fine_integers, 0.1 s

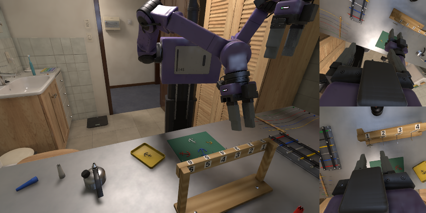R 616 32 159, 43 12 -90, 30 -95 2, 42. L 542 137 353, 0 0 -100, 47 -88 0, 94. Camera 997 -242 406, -90 7 -43, 7 100 1
61584,3247,15927,-29748,-4612,-6963,4171,54224,13749,35299,30443,7654,25,9400

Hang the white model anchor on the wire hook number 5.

62795,4187,14398,-29542,-4279,-7485,4171,54262,13719,35260,30441,7654,22,9400
